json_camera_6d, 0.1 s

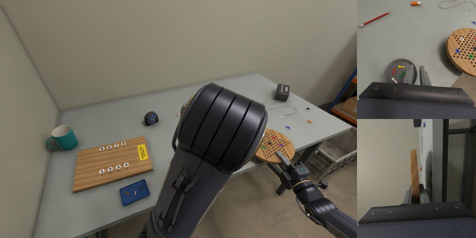R 418 155 721, -19 -63 75, 4 76 65, 15. L 175 102 737, 25 20 95, 93 23 -29, 16. Camera 1422, 0 -77 -64
{"right": {"position": [0.418, 0.155, 0.721], "rotation": [0.981, -0.150, 0.119, 0.037, 0.759, 0.650], "gripper": 0.015}, "left": {"position": [0.175, 0.102, 0.737], "rotation": [0.275, -0.953, 0.132, 0.929, 0.228, -0.291], "gripper": 0.016}}

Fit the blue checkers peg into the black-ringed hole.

{"right": {"position": [0.398, 0.125, 0.709], "rotation": [0.969, -0.241, 0.055, 0.131, 0.687, 0.715], "gripper": 0.000}, "left": {"position": [0.155, 0.116, 0.748], "rotation": [0.205, -0.965, 0.162, 0.963, 0.169, -0.210], "gripper": 0.013}}
